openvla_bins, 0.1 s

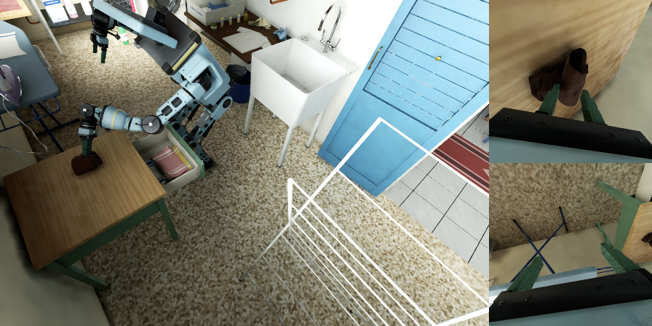R -841 -619 1389, -41 72 56, 63 67 -41, 110. L -802 -57 1223, -17 98 15, 23 18 -96, 40. Base. Camera 1806, 10 -58 -81

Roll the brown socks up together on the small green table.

128 128 128 128 128 128 255 128 125 125 136 125 130 103 128 128 128
